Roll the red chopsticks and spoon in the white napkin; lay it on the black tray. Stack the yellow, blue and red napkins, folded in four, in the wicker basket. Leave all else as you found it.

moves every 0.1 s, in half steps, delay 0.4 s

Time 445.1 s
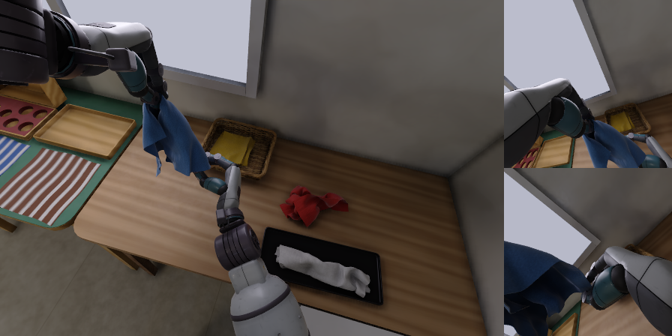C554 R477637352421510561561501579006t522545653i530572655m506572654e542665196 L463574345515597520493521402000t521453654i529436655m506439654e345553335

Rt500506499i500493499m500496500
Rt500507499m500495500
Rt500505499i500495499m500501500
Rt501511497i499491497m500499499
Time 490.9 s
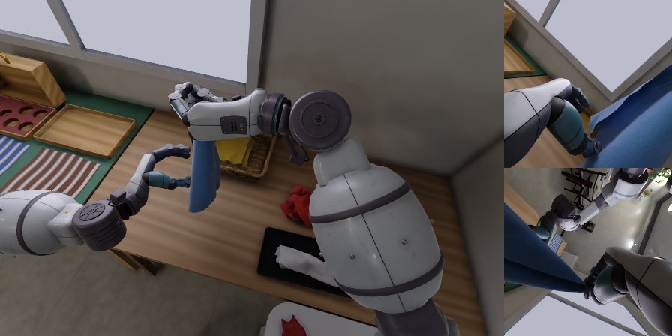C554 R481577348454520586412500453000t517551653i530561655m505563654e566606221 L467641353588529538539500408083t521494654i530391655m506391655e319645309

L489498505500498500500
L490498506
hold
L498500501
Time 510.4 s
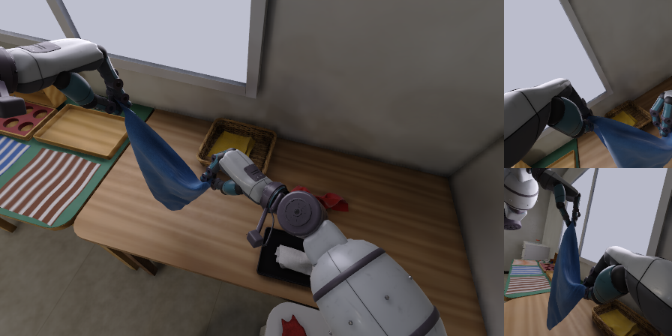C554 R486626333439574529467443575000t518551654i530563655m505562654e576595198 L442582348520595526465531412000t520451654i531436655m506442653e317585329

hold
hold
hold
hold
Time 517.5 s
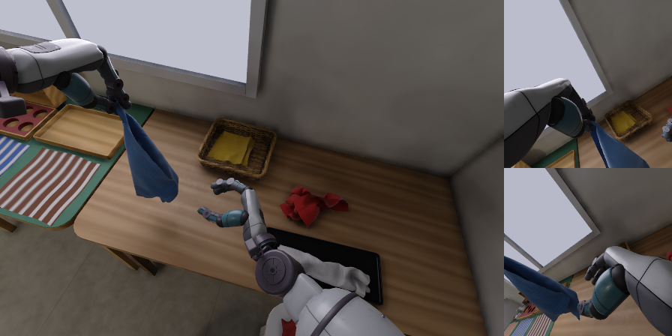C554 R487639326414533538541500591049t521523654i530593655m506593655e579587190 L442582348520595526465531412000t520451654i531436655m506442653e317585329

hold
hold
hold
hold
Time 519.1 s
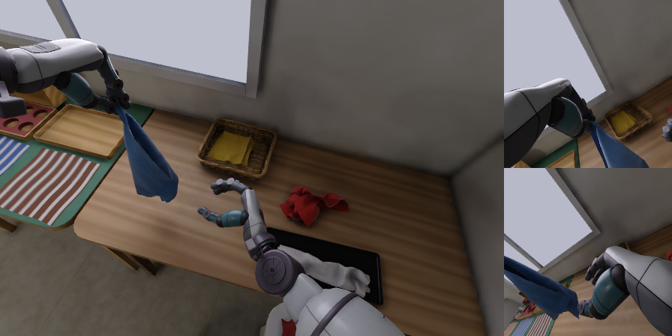C554 R487639326414533538541500591049t521523654i530593655m506593655e579587190 L442582348520595526465531412000t520451654i531436655m506442653e317585329

R491498496
R487496494500496504500e500504500
R483494492500494504500
R479494489500492504500
R478494488502492503500e498522497
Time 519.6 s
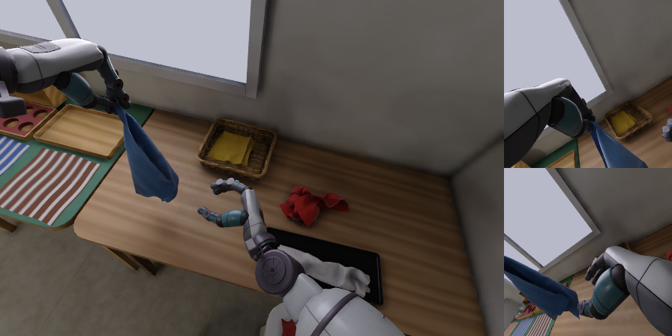C554 R486639326414533538540500592049t521523654i530593655m506593655e579588190 L442582348520595526465531412000t520451654i531436655m506442653e317585329

R476494484500492504500e498520497
R473494484500490504500e500520493
R472494482500490504500e497526495
R472496482499490506500e497528492
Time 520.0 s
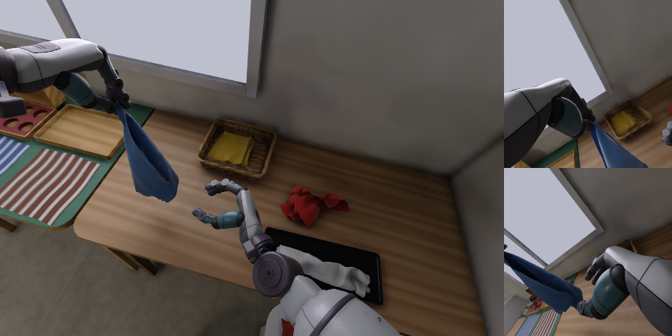C554 R483638325411530535537500593049t521523654i530593655m506593655e579590190 L442582348520595525465531412000t520451654i531436655m506442653e317585329

R473498479498490504500e498530489
R476500480498490504500
R477502479497492502500e497536488
R478504480496494500500e497530488
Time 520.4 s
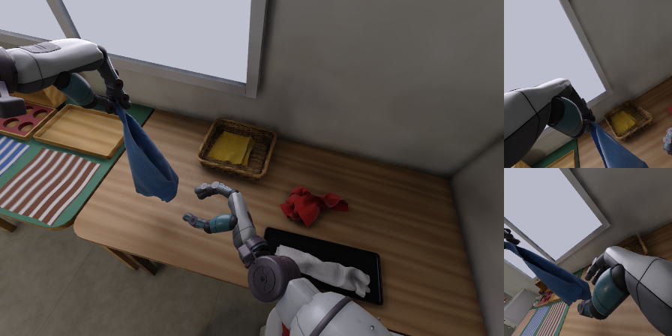C554 R477637321408528529530501595049t521523654i530593655m506593655e578594189 L442582348520595526465531412000t520451654i531436655m506442653e317585329

R481506481496494498500e496532486
R484510482495496496500e495538484
R492510486496500498500e495536484
R497508492496504498500e495532484
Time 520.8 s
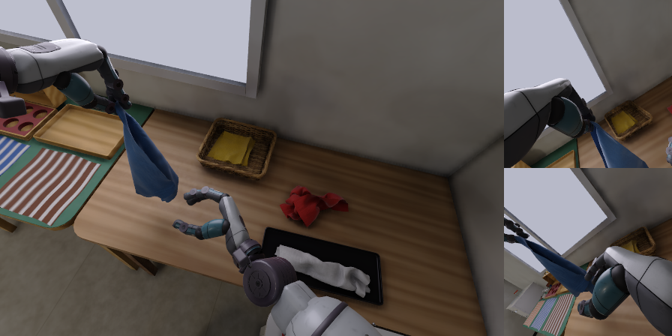C554 R472637317406526522524503597049t521523654i530593655m506593655e578600187 L442583348520595525465531412000t520451654i531436655m506442653e317585329

R502508496495506496500e496530482
R509508499497508495500e494528483
R513508502497510495500e494528483
R517506504498514497500e494526483
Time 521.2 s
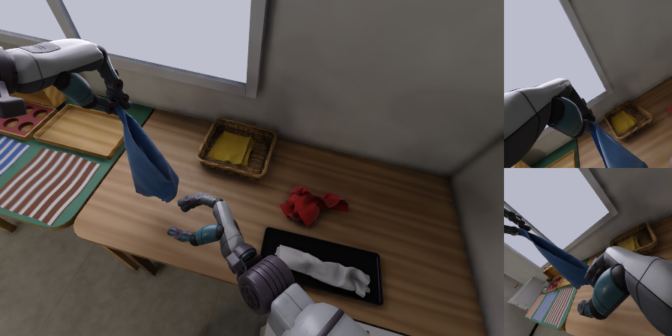C554 R469639313406528519522506597049t521523654i530593655m506593655e577607184 L442583348520595525465531412000t520451654i531436655m506442653e317585329

R521504508500516496500e494526483
R525500510501516497500e494526483
R526496512502518499500e494526483
R528494511503520498500e493524481
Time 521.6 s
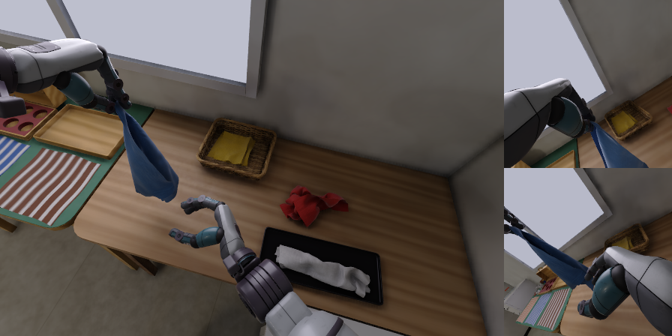C554 R471640313408532524527508596049t521523654i530593655m506593655e576612180 L442582348520595526465531412000t520451654i531436655m506442653e317585329

R531492512504518500500e493522481
R530490510504518500500e494520483
R530490510506518501500e495518484
R529486508507516500500e495516484
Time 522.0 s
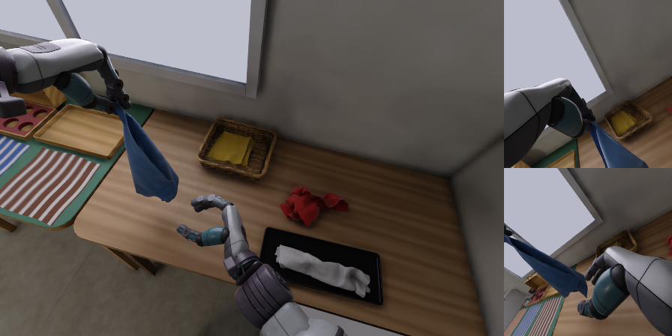C554 R476641315412534534539507592049t521523654i530593655m506593655e575617176 L442583348520595525465531412000t520451654i531436655m506442653e317585329

R526488508506514501500e494514487
R523488507506514501500e495514489
R519488505506512501500e496512490
R515490502506508501500e496510490
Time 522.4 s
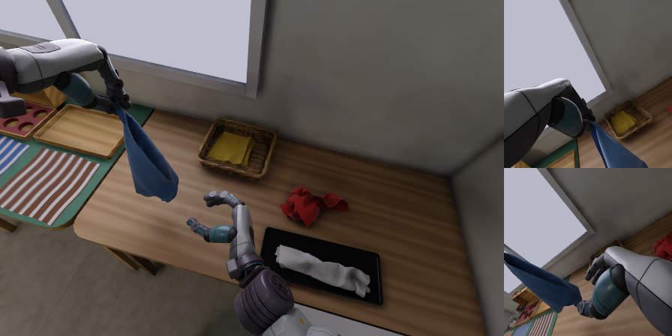C554 R483639318418533547551504586049t521523654i530593655m506593655e574621173 L442583348520595525465531412000t520451654i531436655m506442653e317585329

R511490503504506502500e497506495
R507494503503504501500
hold
hold
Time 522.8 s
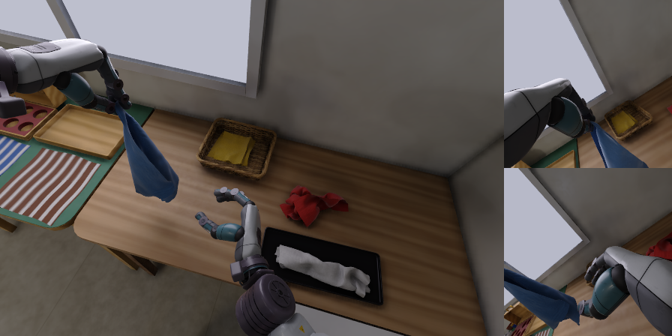C554 R488636320423530556559501581049t521523654i530593655m506593655e573623170 L442583348520595525465531412000t520451654i531436655m506442653e317585329

hold
L506498501500506500500
L509498504500514500500
L512498504500516500500
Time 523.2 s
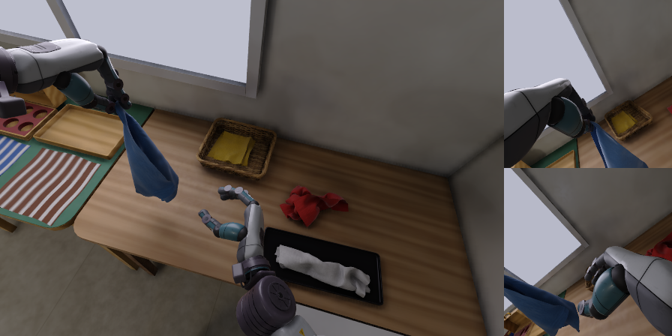C554 R490634320424529558561500579049t521523654i530593655m506593655e573624170 L442582348520595526465531412000t520451654i531436655m506442653e317585329

R500500500 L510498505500516500500
L512498504500518500500
L512498504500518500500
L512498504500518500500
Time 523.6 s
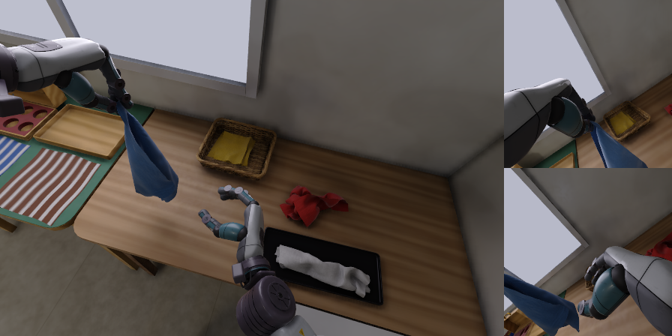C554 R490634320424529558561500579049t521523654i530593655m506593655e572624170 L443582348521595525461531413000t520451654i531436655m506442653e316585329

L512498504500518500500
L513498506499518498500
L515498505499520498500
L515498505500522500500
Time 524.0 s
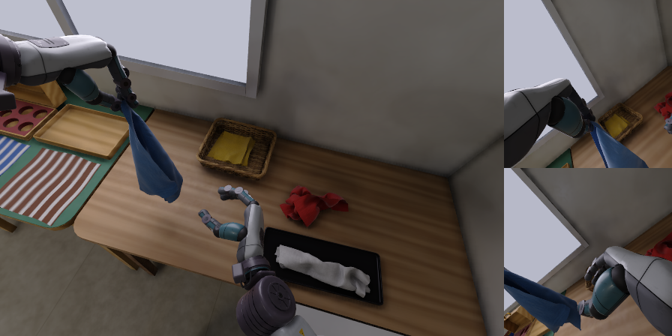C554 R490634320424529558561500579049t521523654i530593655m506593655e573624170 L446582349523595522450531419000t519451654i531436655m506442653e315586328

L515496505500522500500
L515496505499522498500
L516496507499522498500e497502499
L516498507500522500500
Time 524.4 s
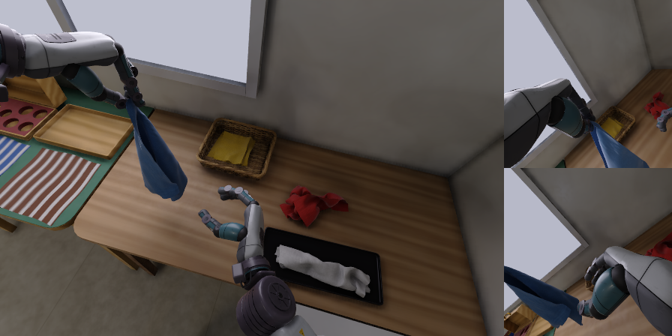C554 R490634320424529558561500579049t521523654i530593655m506593655e573624170 L449581350526595518440531426000t519451654i531436655m506442653e314587327

L516498507500522500500
L518496506500524500500
L518496506499524498500
L518498506499524498500
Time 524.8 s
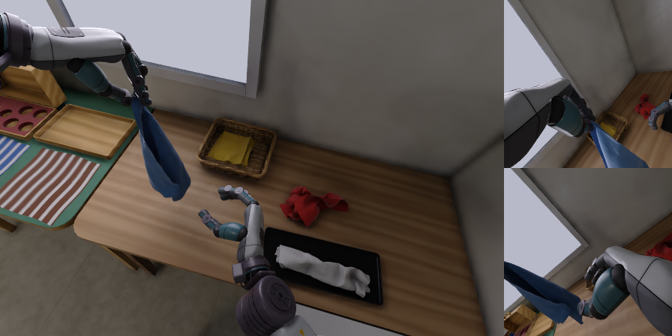C554 R490634320424529558561500579049t521523654i530593655m506593655e573624170 L452581351529595514429531437000t519451654i531436655m506442653e314588327

L518498506500524500500
L518498506500524500500
L518496506500522500500
L518498506500522500500
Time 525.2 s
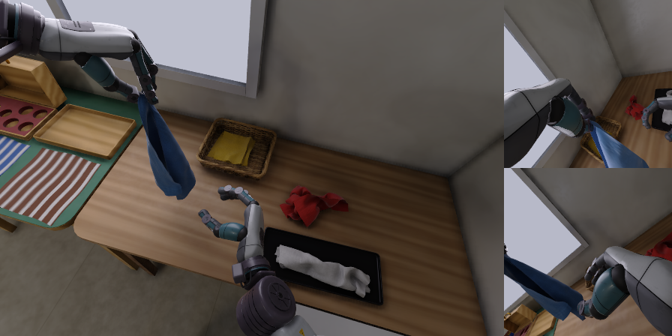C554 R490634320424529558561500579049t521523654i530593655m506593655e573624170 L456580352531595509419531450000t519451654i531436655m506442653e316589328

L518496506500522500500e521502508
L516498507497522499500e521502508
L515498505497522499500
L515500505500522500500
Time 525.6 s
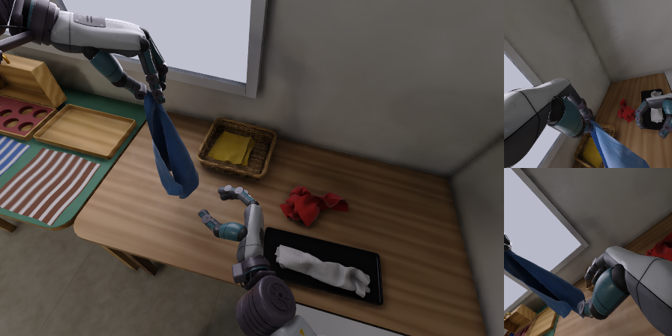C554 R490634320424529558561500579049t521523654i530593655m506593655e573624170 L459579353532595503412531464000t519451654i531436655m506441654e320591330

L515496505500520500500
L515498505500518500500
L515498505500518500500
L514496503500518500500
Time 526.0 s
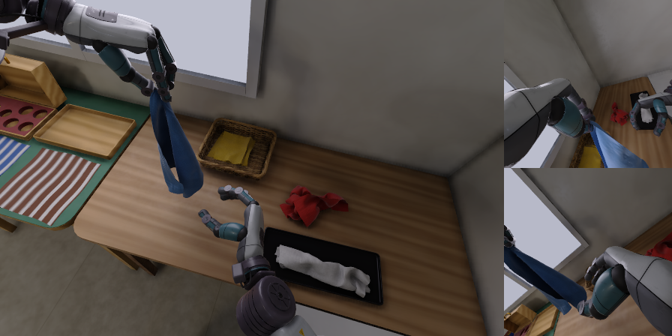C554 R490635320424529558561500579049t521523654i530593655m506593655e572624170 L463579354532595497407531479000t519451654i531436655m506441654e325592332

L514498503500518500500
L515498505500516500500
L512498504500516500500
L512496504500516500500
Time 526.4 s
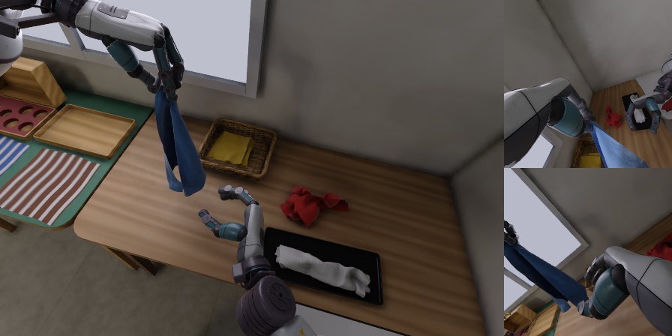C554 R490634320424529558561500579049t521523654i530593655m506593655e573624170 L466578355532595493405531492000t519451654i531436655m506441654e331593334

L512498504500516500500
hold
L503500501
hold
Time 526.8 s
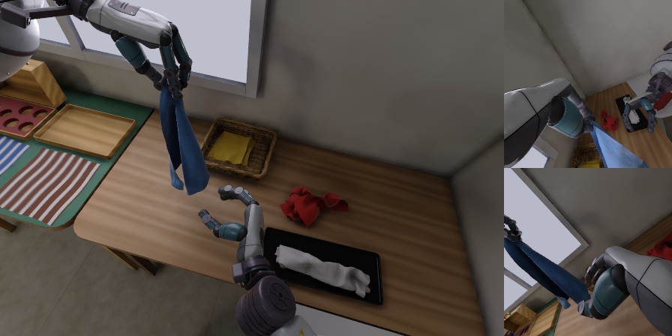C554 R490635320424529558561500579049t521523654i530593655m506593655e573624170 L469578355531595490405531504000t519451654i531436655m506441654e337594336

hold
hold
hold
hold
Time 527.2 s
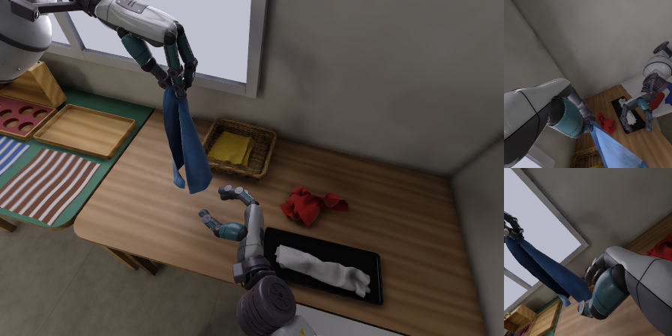C554 R490635320424529558561500579049t521523654i530593655m506593655e573624170 L470578356530595487406531511000t519451654i531436655m506441654e341595337

hold
hold
hold
hold
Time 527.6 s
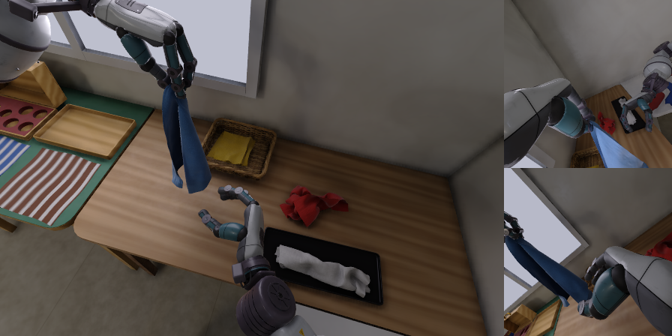C554 R490634320424529558561500579049t521523654i530593655m506593655e573624170 L470578356530595487406531511000t519451654i531436655m506441654e341595337

hold
hold
hold
hold
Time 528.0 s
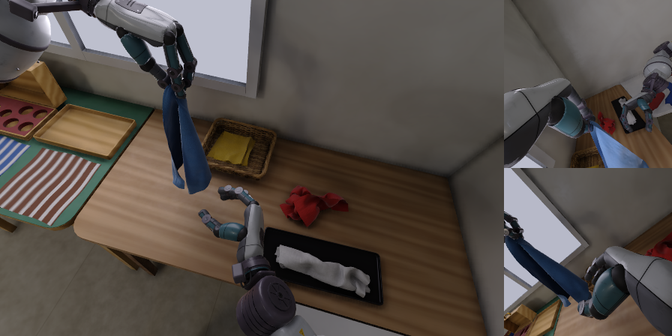C554 R490634320424529558561500579049t521523654i530593655m506593655e573624170 L470578356530595487406531511000t519451654i531436655m506441654e341595337

hold
hold
hold
hold
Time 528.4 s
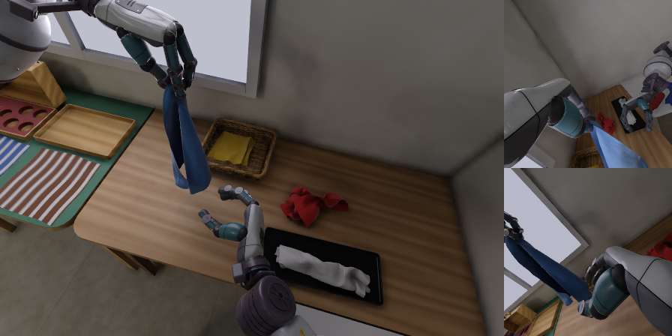C554 R490634320424529558561500579049t521523654i530593655m506593655e573624170 L470578356530595487406531511000t519451654i531436655m506441654e341595337

hold
hold
hold
hold
